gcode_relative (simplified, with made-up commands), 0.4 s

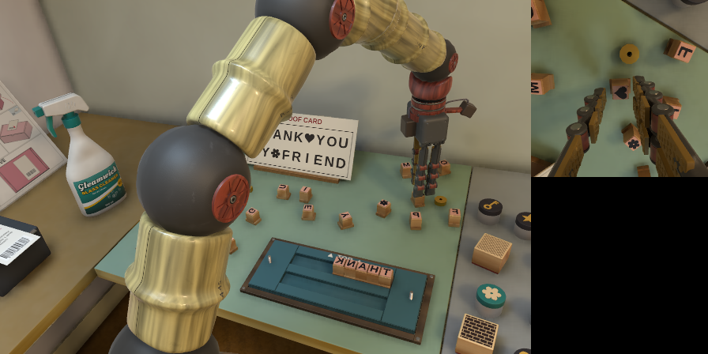R 578 -388 60, 0 0 -100, -98 -20 0, 33. Base. Camera -248 -199 675, 81 14 -57, 10 -99 -11

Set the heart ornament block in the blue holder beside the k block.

G91 G1 X0.1 Y-0.5 Z-17.6
